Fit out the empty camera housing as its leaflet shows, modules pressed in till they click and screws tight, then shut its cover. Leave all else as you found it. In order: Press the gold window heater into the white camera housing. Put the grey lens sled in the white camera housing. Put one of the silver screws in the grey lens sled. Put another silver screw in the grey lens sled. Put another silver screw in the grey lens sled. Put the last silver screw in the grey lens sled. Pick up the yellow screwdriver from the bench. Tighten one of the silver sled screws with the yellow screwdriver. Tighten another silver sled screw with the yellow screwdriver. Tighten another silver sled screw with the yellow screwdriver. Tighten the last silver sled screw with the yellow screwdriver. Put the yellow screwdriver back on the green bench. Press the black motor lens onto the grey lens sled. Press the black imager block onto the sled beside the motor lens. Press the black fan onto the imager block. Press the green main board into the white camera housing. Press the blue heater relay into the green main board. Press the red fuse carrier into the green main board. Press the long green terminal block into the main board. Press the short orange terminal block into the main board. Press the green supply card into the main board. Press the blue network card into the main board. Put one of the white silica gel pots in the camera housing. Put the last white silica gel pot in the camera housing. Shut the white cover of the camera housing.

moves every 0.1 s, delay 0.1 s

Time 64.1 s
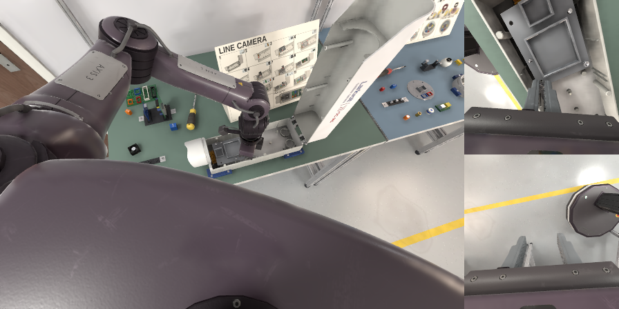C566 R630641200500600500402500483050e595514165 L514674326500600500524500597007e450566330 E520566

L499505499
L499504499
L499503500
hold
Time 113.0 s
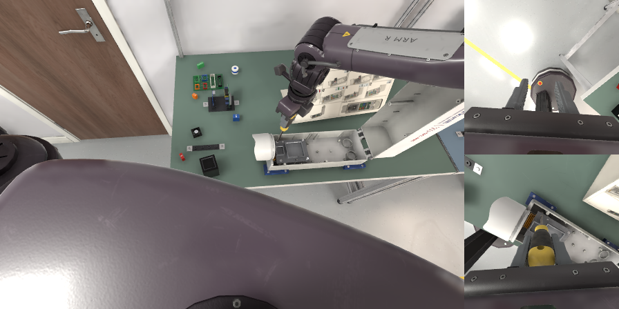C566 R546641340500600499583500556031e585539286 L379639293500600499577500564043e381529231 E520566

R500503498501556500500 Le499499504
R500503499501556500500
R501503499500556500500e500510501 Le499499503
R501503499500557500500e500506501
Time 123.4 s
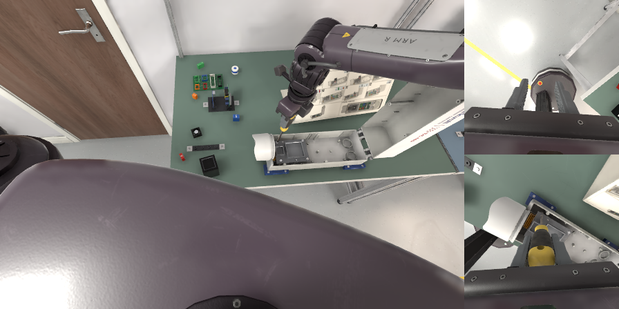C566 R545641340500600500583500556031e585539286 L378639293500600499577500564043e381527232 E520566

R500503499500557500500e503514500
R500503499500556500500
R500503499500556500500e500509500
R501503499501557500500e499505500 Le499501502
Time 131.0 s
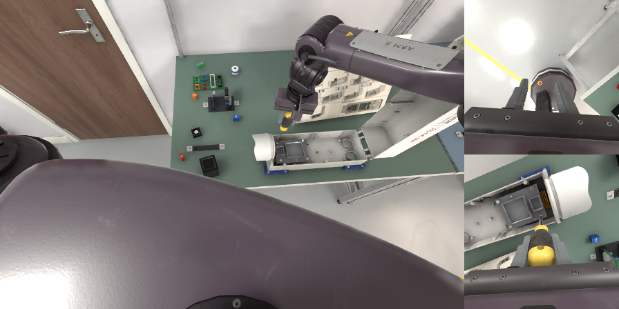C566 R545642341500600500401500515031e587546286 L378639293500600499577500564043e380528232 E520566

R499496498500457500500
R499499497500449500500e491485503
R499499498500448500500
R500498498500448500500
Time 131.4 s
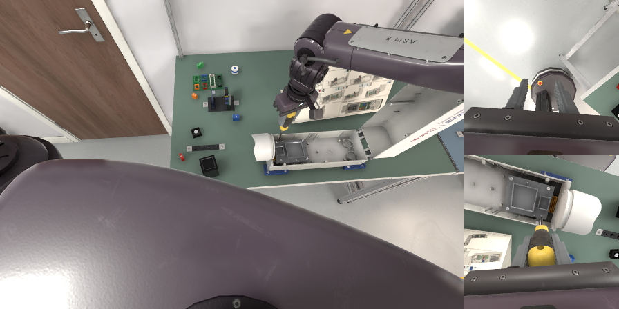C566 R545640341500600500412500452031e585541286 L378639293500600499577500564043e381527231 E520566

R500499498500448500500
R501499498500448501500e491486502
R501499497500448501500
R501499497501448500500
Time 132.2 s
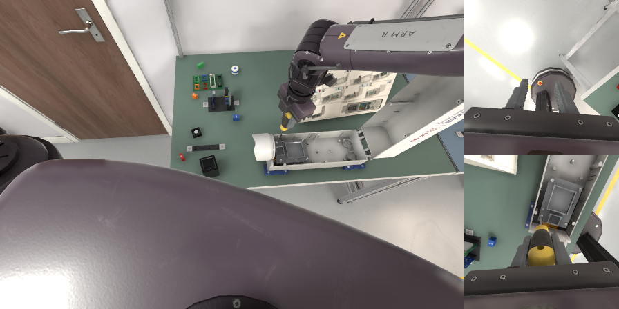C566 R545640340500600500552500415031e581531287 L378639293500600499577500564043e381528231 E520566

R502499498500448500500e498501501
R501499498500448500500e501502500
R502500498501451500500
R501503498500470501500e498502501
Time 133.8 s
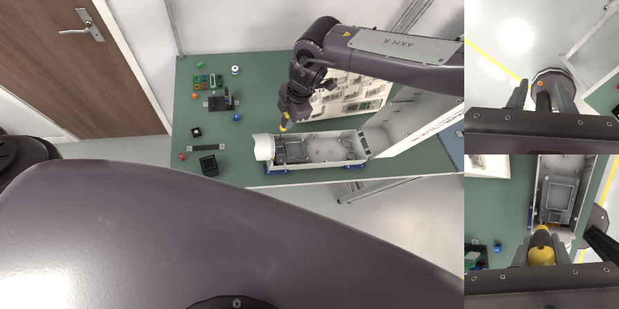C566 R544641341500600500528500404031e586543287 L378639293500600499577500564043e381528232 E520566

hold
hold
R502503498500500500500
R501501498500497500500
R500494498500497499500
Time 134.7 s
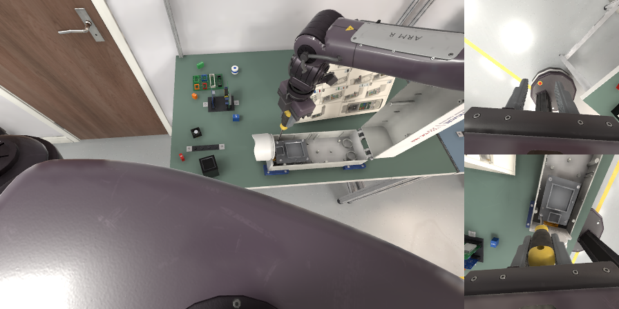C566 R544638340500600500546499411031e586539285 L378639293500600499577500564043e381528231 E520566

R510493493501448500500
R518496487501447500500
R527499482500447500500
R534499478500447500500
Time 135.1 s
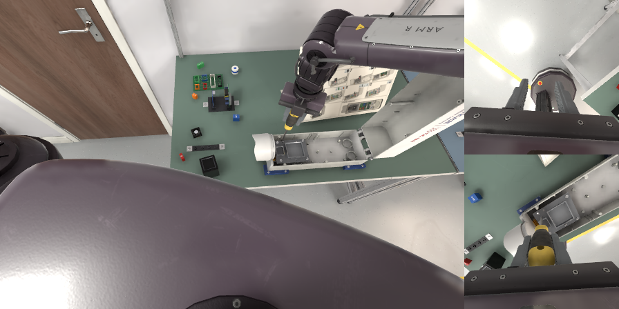C566 R549636337500600500596500472031e588530283 L378639293500600499577500564043e381528231 E520566

R536499476500447500500e527493481
R535499476500448501500e532504479
R533499478499448500500e529506479
R527499483500447500500e521505483
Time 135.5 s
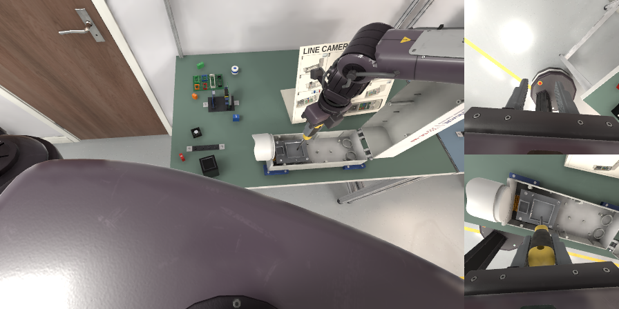C566 R564636327500600500586500551031e600527274 L378639293500600499577500564043e380528231 E520566

R519500488500447500500e515504487
R510502494500447500500e508507494
R503504498500447500500e500504501
R501504500500447500500
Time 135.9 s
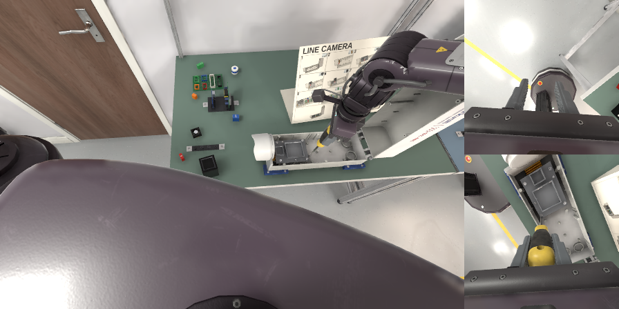C566 R572636322500600500522500598031e607529268 L378639293500600499577500564043e380528232 E520566

R501503500500450500500
R501502499500469500500
hold
hold
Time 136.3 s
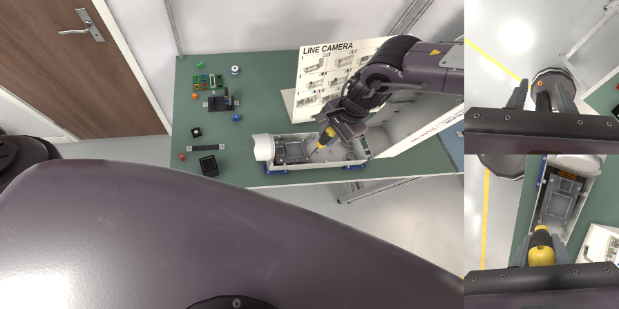C566 R572638322500600500456500590031e605527269 L378639293500600499577500564043e380528231 E520566

hold
R501502499
R501504499
R501505498500504500500
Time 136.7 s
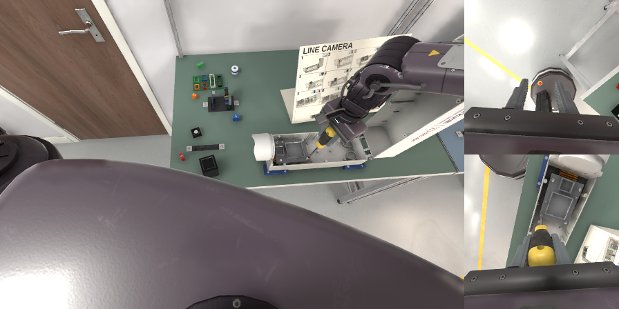C566 R572639323500600500456500590031e605527269 L378639293500600499577500564043e380528232 E520566

R501505498500511500500
R500503498500528500500
R501501497500545500500
R501501497500552500500
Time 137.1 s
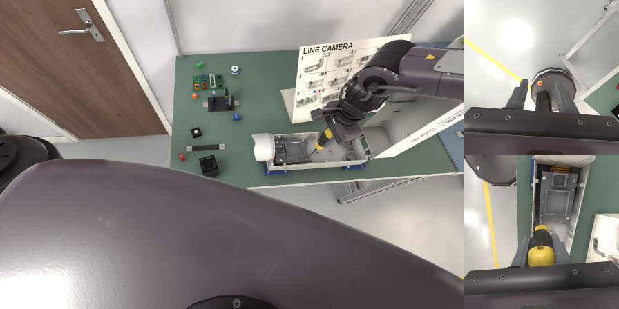C566 R572640322500600500486500599031e606530269 L378639293500600499577500564043e380528231 E520566

R501501497500553500500
R500501497500553500500
R500501497500554500500e504511498
R500501497500554500500
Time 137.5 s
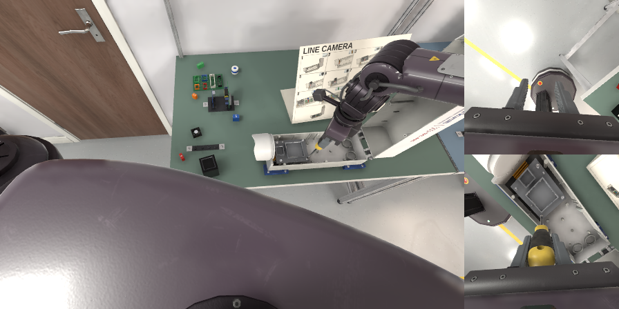C566 R572640322500600500563500578031e610536268 L378639293500600499577500564043e380528232 E520566

R500501498500554500500
R500500498500554500500
R500500498500554500500
R500500498500554500500e500510500
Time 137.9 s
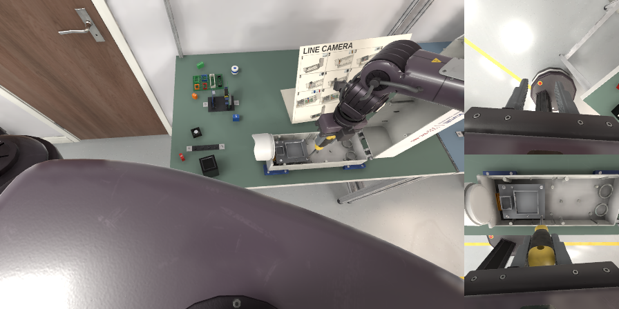C566 R572641322500600500600500505031e611541266 L378639293500600499577500564043e380528232 E520566

R499500499500554500500e498504502
R499500499500554499500e498500503
R499500499499553499500
R500500500499553500500e498499503
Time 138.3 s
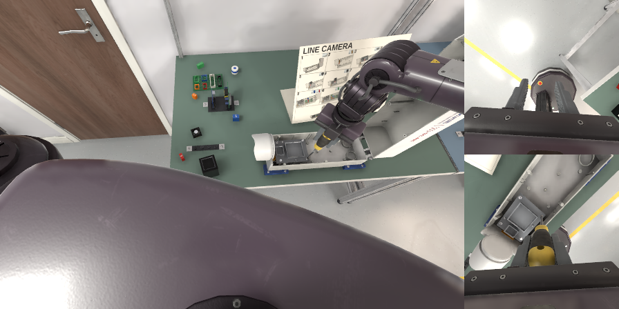C566 R571641322500600500571500429031e612544266 L378639293500600499577500564043e380528232 E520566

R501500499500554500500
R501500499500554500500e498499503 Le499501502
R501500499500554500500e498498502
R501501500499554500500e498501503
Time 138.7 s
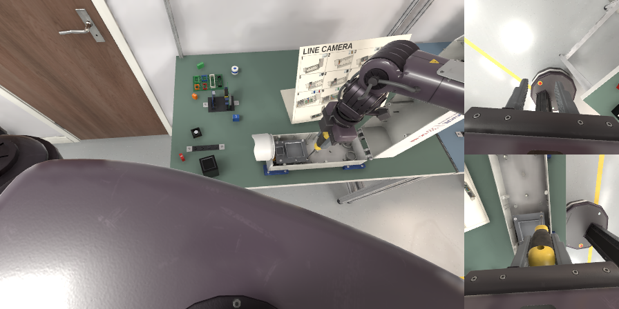C566 R571641322499600500495500400031e612544266 L378639293500600499577500564043e380528232 E520566

R501501500499554499500e497501504
R501501499499554499500e499501503
R502501499500554500500e499499501
R502501499500554500500
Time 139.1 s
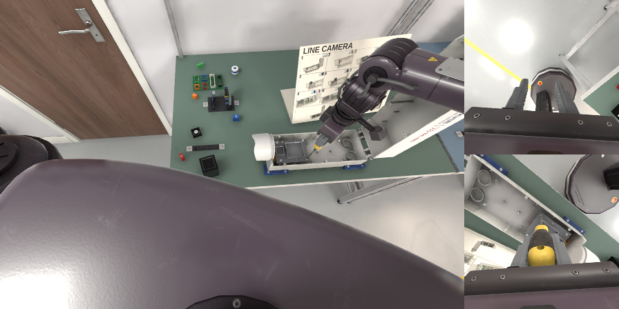C566 R571641323500600500423500437031e611545267 L378639293500600499577500564043e380528231 E520566

R502501499500554500500e499501501
R502501498500553500500e499498501
R502501498500550500500
R502501498500531500500
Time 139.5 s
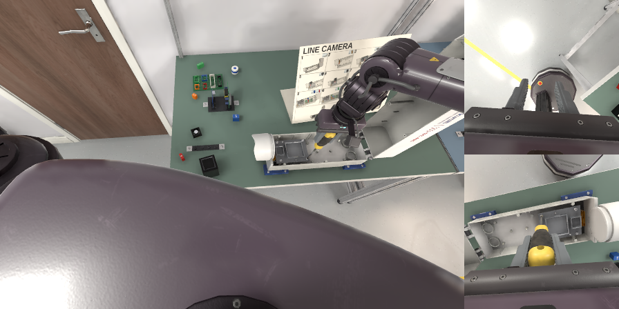C566 R572641323500600500401500514031e611544267 L378639293500600499577500564043e380528232 E520566

hold
hold
hold
R500497499500497500500
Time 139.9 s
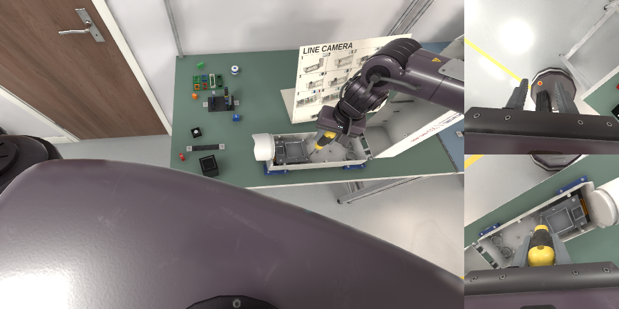C566 R572641323500600500405500532031e612546266 L378639293500600499577500564043e380528232 E520566

R500495499500491500500
R499495499500472500500e496489504
R499497498500454500500
R499498498500447500500
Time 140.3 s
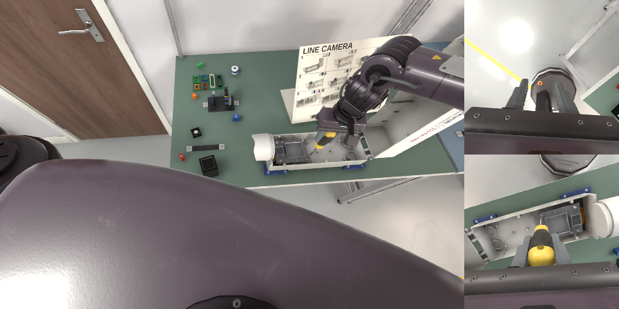C566 R571640323500600500400500501031e611544267 L378639293500600499577500564043e380528231 E520566

R499499498500445500500
R499499498501445500500e496487503
R500499498501445500500
R500499497500446500500
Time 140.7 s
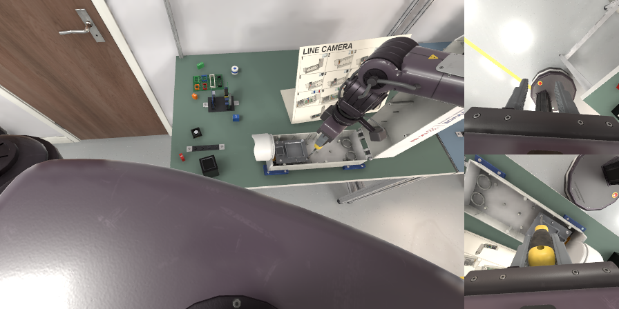C566 R571640323500600500433500426031e610539268 L378640293500600499577500564043e380528232 E520566

R500499497500446500500e493487504
R501499498500445500500
R501499497500445500500
R501499497500446500500
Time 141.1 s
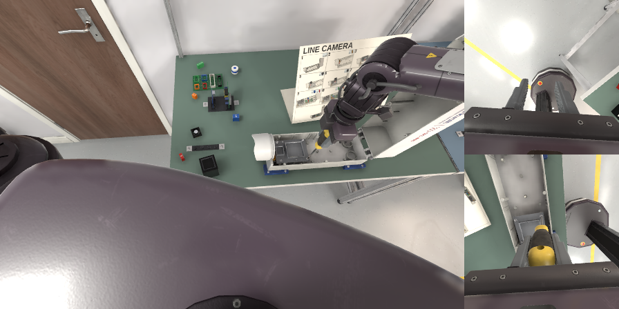C566 R571639322500600499511499401031e608533269 L378639293500600499577500564043e380528231 E520566

R502499497501446500500e497494501
R502499498501445501500e500500500
R502499498500445500500e501502500
R502499498500446500500
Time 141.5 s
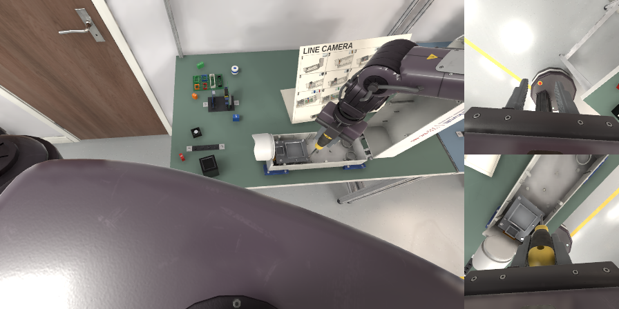C566 R571639322500600500582500442031e607530269 L378639293500600499577500564043e380528231 E520566

R502500498500446500500e498497501
R502499499500445500500e501503500
R502499499500445500500
R502500499500446500500e501503500
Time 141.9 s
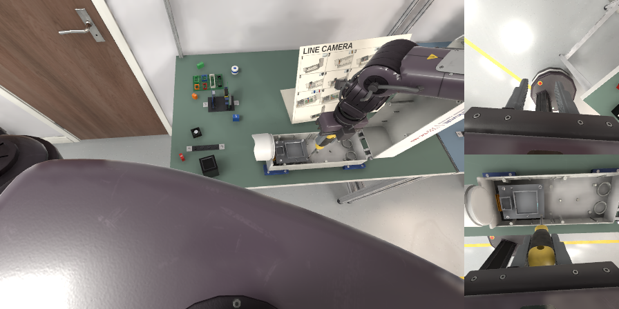C566 R572639322500600500597500523031e607530269 L378639293500600499577500564043e380528231 E520566

R502499499500445501500
R502499499500445501500e500501500
R501499500500449500500
R501503499500469500500
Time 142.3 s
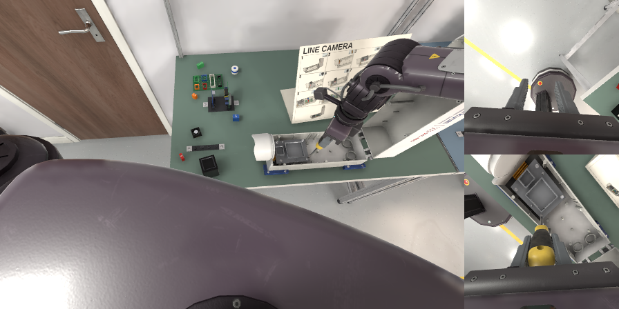C566 R572639322500600500548500588031e607530269 L378639293500600499577500564043e380528231 E520566

R500506499500494500500
R500504498500522500500
R501501497500545500500
R501502497500554500500
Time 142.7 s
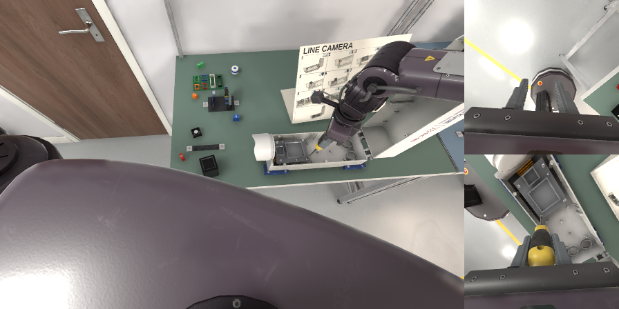C566 R572641322500600500554500584031e607531269 L378639293500600499577500564043e381528231 E520566

R500502497500556500500
R500502497500556500500
R500502498500556500500e503513499
R500502498500556500500e501507500
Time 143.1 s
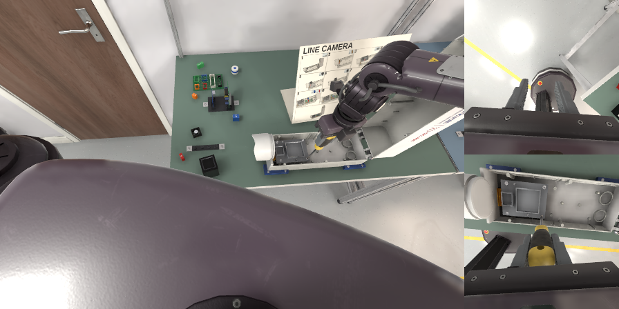C566 R572641322500600500599500515031e610537268 L378639293500600499577500564043e380528232 E520566

R500502498500556500500
R500502499500556500500
R500502499500556500500e501510500
R500502499500557500500
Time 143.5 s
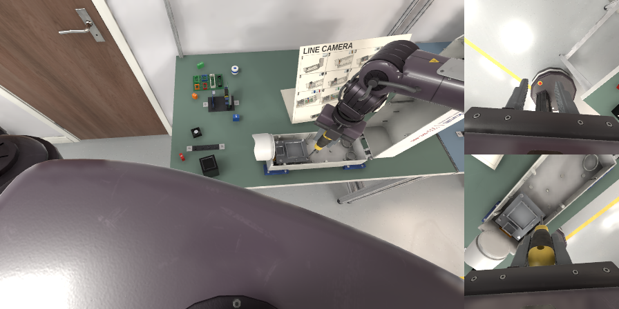C566 R571641322500600500576500435031e611542267 L378639293500600499577500564043e380528232 E520566

R500502499500557500500
R501502499500556500500e498503502 Le499501501
R501502500500556500500
R501502500499556500500e497501503
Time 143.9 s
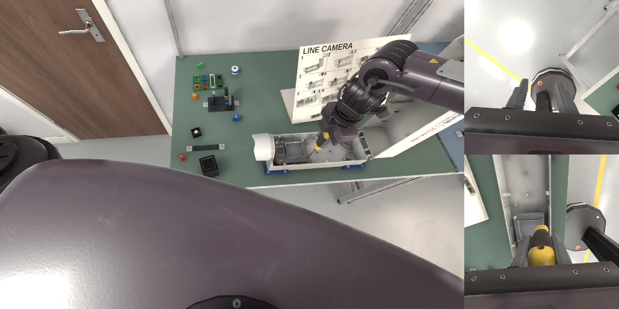C566 R571641322500600500501500400031e611545267 L378639293500600499577500564043e380528232 E520566

R501501499500556500500e498499503 Le500500501
R501502499500556500500e498500502 Le500499501
R502502499500556500500e498500502 Le499500501
R502502499500556500500
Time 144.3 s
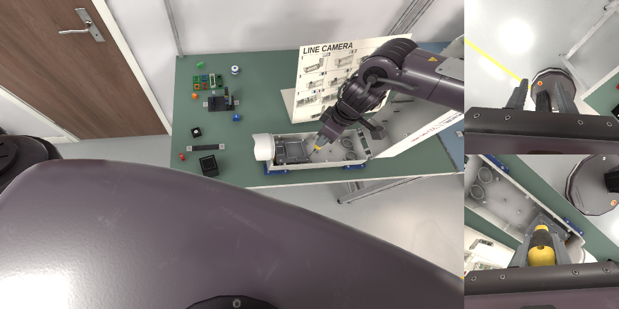C566 R571641323500600500425500434031e611544267 L378639293500600500577500564043e380528232 E520566

R502502499500556500500e499502500
R503501498500556500500e499501500
R502502498500552500500
R502502498500533500500
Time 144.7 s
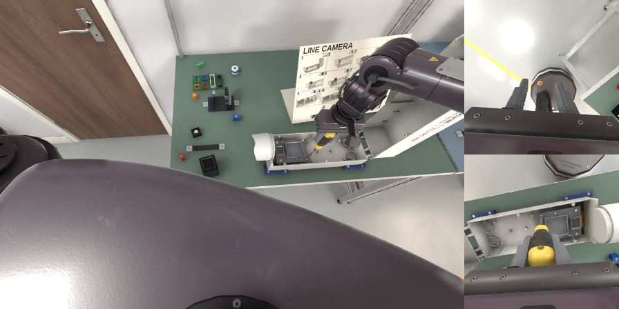C566 R572641323500600500401500513031e611545267 L378639293500600499577500564043e380528231 E520566

hold
hold
hold
R501498498500498500500e498494501
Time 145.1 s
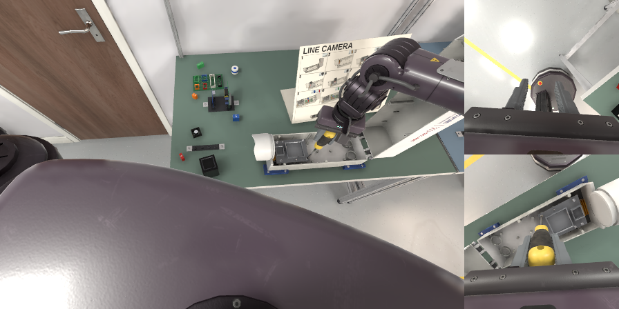C566 R572641323500600500405500531031e612547267 L378639293500600499577500564043e380528231 E520566

R500495498500491500500e497486503
R500494499500473500500e496483504
R499497499500455500500e493485506
R499499498500447500500
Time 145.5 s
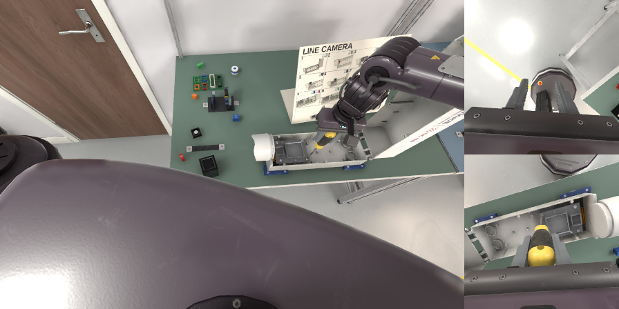C566 R572640323500600500400500502031e611542267 L378640293500600499577500564043e380528231 E520566

R499498497500445500500
R500498498500445500500
R500500497500446500500
R500499498500446500500
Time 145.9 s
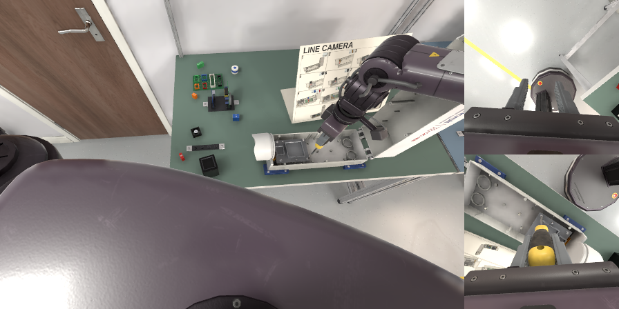C566 R571639323500600500433500426031e609537268 L378638293500600499577500564043e380528231 E520566

R500499497500445500500
R500499497501445500500e494486503
R501500497501446501500
R501499498500446500500
